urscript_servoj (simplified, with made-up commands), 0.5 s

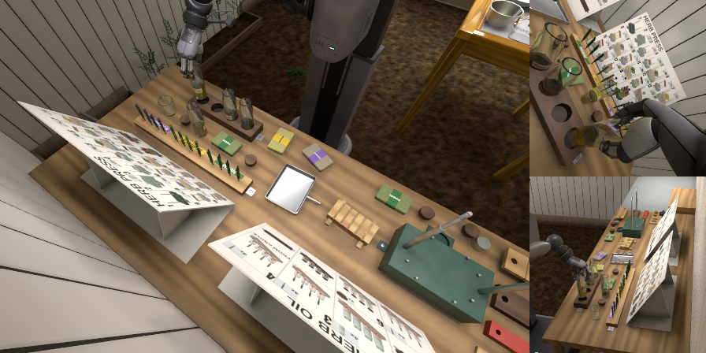R joints 146 80 48 123 81 68 -152, 460 -257 146, 3 -13 -99, 97 22 0, 32, tips 12 17 104, 20 62 105, 5 62 105, -9 36 47. Torso joints 659. Base. Camera 863 277 652, -40 -28 -87, -58 82 0
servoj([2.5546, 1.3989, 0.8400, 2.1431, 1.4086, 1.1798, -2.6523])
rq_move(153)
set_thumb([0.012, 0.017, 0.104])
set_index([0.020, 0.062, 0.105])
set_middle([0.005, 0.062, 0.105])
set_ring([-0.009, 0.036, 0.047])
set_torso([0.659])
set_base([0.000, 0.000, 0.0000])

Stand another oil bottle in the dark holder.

servoj([2.5430, 1.4079, 0.8279, 2.1534, 1.3872, 1.1645, -2.6439])
rq_move(200)
set_thumb([0.015, 0.044, 0.096])
set_index([0.018, 0.048, 0.102])
set_middle([0.005, 0.048, 0.101])
set_ring([-0.009, 0.035, 0.048])
